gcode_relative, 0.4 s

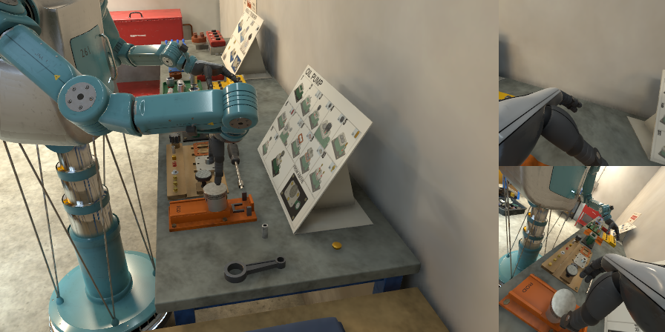R 485 -303 130, -15 -1 -99, -19 98 2, 75, tips 15 2 125, 21 92 125, 4 92 125. L 460 245 132, 52 -63 -57, -77 -64 0, 96, tips 15 12 123, 21 -106 124, 4 -106 125. Base. Camera 590 -1082 588, -3 86 -50, 100 3 -1

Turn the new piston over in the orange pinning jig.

T1 G91 G1 X-1.4 Y-2.6 Z4.2 A6.1 B3.6 C-11.0 S75.3
